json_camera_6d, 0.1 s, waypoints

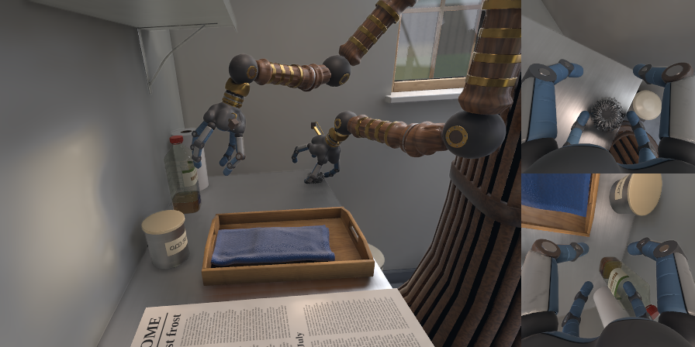R -148 -37 888, -36 90 25, -82 -43 39, 100, tips 0 -60 179, 60 0 179, 0 60 179, -60 0 179. L 212 -27 1226, -29 51 81, 30 -75 58, 124, tips 0 72 179, 71 0 178, 0 -72 179, -72 0 179. Camera 504, -6 -92 -38
{"right": {"position": [-0.148, -0.037, 0.888], "rotation": [-0.457, 0.068, -0.887, -0.815, -0.430, 0.387], "gripper": 0.100, "thumb": [0.000, -0.060, 0.179], "index": [0.060, 0.000, 0.179], "middle": [0.000, 0.060, 0.179], "ring": [-0.060, 0.000, 0.179]}, "left": {"position": [0.212, -0.027, 1.226], "rotation": [-0.909, -0.413, -0.060, 0.303, -0.752, 0.585], "gripper": 0.124, "thumb": [0.000, 0.072, 0.179], "index": [0.071, 0.000, 0.178], "middle": [0.000, -0.072, 0.179], "ring": [-0.072, 0.000, 0.179]}}

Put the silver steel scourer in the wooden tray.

{"right": {"position": [-0.149, -0.036, 0.887], "rotation": [-0.457, 0.068, -0.887, -0.815, -0.430, 0.387], "gripper": 0.100, "thumb": [0.000, -0.060, 0.179], "index": [0.060, 0.000, 0.179], "middle": [0.000, 0.060, 0.179], "ring": [-0.060, 0.000, 0.179]}, "left": {"position": [0.215, -0.021, 1.223], "rotation": [-0.909, -0.413, -0.061, 0.303, -0.752, 0.585], "gripper": 0.100, "thumb": [0.000, 0.059, 0.179], "index": [0.059, 0.000, 0.178], "middle": [0.000, -0.059, 0.179], "ring": [-0.059, 0.000, 0.179]}}
